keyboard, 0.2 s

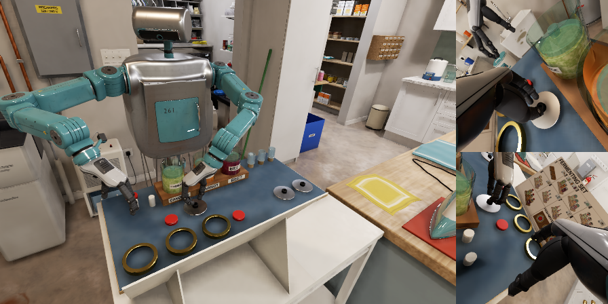R -288 455 508, 0 100 0, 91 -1 -42, 96, tips 15 -12 123, 21 101 126, 4 106 125. L -90 525 614, 0 100 0, 84 0 55, 17, tips 15 -31 125, 21 -62 125, 4 -63 125. Base. Camera 1480, 2 49 87, 100 -4 0

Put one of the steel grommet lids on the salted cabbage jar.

L> f6 z15 thumb 0 5 0 index 0 -5 0 middle 0 -5 0
